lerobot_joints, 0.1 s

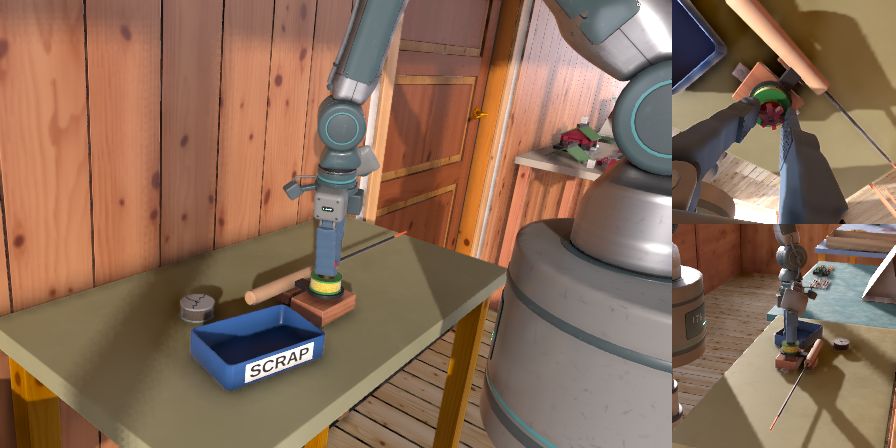R joints -3 42 123 -34 14 -167, 481 -10 94, 5 -14 -99, 39 -91 15, 31. Torso joints 318. Camera 1 755 466, 50 -80 -32, -82 -56 11
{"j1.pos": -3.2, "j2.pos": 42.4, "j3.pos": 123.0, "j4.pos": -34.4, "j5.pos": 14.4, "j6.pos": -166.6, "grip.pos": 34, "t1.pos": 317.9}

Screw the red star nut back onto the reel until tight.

{"j1.pos": -3.2, "j2.pos": 42.5, "j3.pos": 122.2, "j4.pos": -28.7, "j5.pos": 16.9, "j6.pos": -156.4, "grip.pos": 0, "t1.pos": 318.0}
